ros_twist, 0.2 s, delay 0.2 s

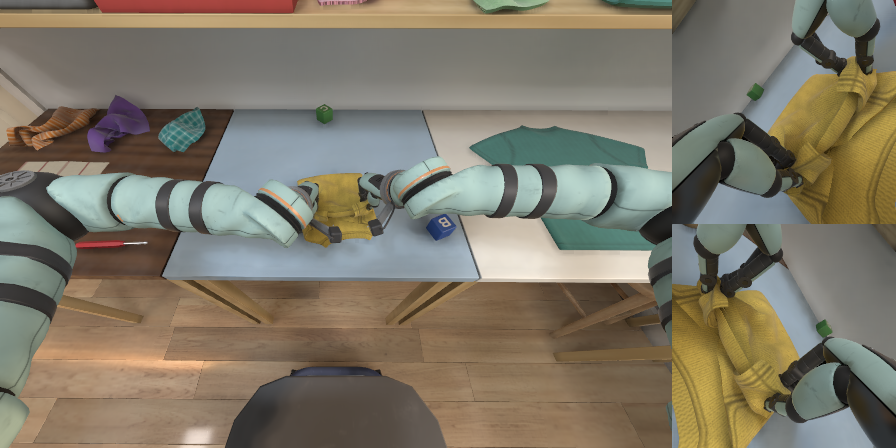R 543 -70 44, 14 0 -99, 87 48 12, 0, tips 13 31 105, 18 43 106, 5 43 106. L 519 53 45, 15 0 -99, -98 12 -15, 0, tips 12 -32 105, 19 -42 105, 3 -41 106. Base. Head 0 40. Camera 230 0 448, 54 0 -84, 0 -100 0

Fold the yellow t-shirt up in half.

right_twist: {linear: {x: -0.018, y: -0.003, z: -0.007}, angular: {x: 0.00, y: 0.06, z: 0.00}}
right_gripper: {position: 0.000}
right_thumb: {thumb_x: 0.000, thumb_y: 0.000, thumb_z: 0.000}
right_index: {index_x: 0.000, index_y: 0.000, index_z: 0.000}
right_middle: {middle_x: 0.000, middle_y: 0.000, middle_z: 0.000}
left_twist: {linear: {x: -0.018, y: -0.003, z: -0.008}, angular: {x: -0.01, y: 0.03, z: -0.01}}
left_gripper: {position: 0.000}
left_thumb: {thumb_x: 0.000, thumb_y: 0.000, thumb_z: 0.000}
left_index: {index_x: 0.000, index_y: 0.000, index_z: 0.000}
left_middle: {middle_x: 0.000, middle_y: 0.000, middle_z: 0.000}
cmd_vel: {linear: {x: 0.000, y: 0.000}, angular: {z: 0.00}}
head: {pan: 0.00, tilt: 0.00}
